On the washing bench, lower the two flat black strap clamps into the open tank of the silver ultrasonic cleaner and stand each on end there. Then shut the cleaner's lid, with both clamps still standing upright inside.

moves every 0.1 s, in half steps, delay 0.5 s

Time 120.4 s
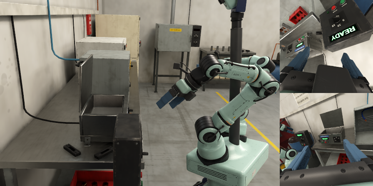C520 R606588633411507454455509589094e688574592 L529593465437575519443471423094e632571482

hold
R500494500e487484496 L500494500e494486522
R498478502e468456494 L498480502e482460552
R496458503e451426489 L496460503e467432582
R495444505500500502500e441408489 L495446505e456418592
R494444503e439404491 L494444503e452416591
R498456500500500500500e441416491 L498454500e452428580
R504476497e450440493 L504474497e457448565
Re464466495 Le471472542
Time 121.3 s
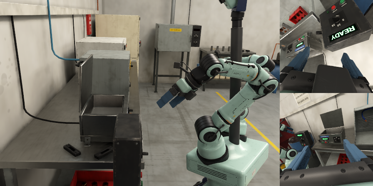C520 R606587633411507454455509589094e686572592 L529592465437575519443471423094e631570484

L505498495
hold
hold
hold
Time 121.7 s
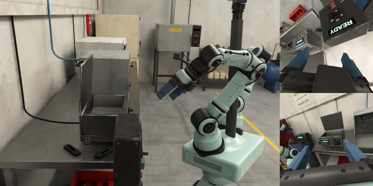C520 R605578634411507455455508589094e677558590 L528583466437575519443471423094e624558498

hold
L471500518498508498500
L443504531497518496497
L408506550495532495500
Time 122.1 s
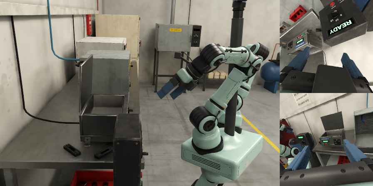C520 R606578633411507455455509589094e673554589 L529583465437575519443471423094e621554503

L386508563495540493500
L375508571494546491500
L375508573494550491496
L379508570492552491500
